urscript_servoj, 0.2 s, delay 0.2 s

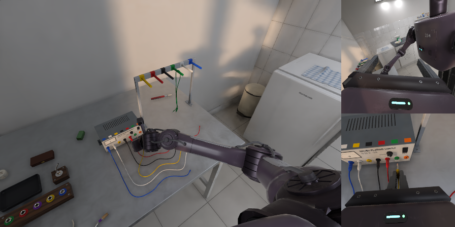R joints 30 36 -51 89 -20 -48 -109, 622 -156 36, 67 5 -74, 8 -100 0, 7. L joints 17 62 16 122 -67 67 -136, 333 166 491, -23 -97 -7, -90 24 -36, 110. Torso joints 769. Camera 127 -40 685, 63 -36 -69, -50 -87 0
servoj([0.5212, 0.6235, -0.8827, 1.5510, -0.3503, -0.8462, -1.9083]) # right
rq_move(238) # right
servoj([0.2991, 1.0902, 0.2856, 2.1289, -1.1736, 1.1686, -2.3778]) # left
rq_move(0) # left
set_torso([0.769])

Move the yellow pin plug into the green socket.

servoj([0.5351, 0.6084, -0.8852, 1.5251, -0.3520, -0.8400, -1.9136]) # right
rq_move(254) # right
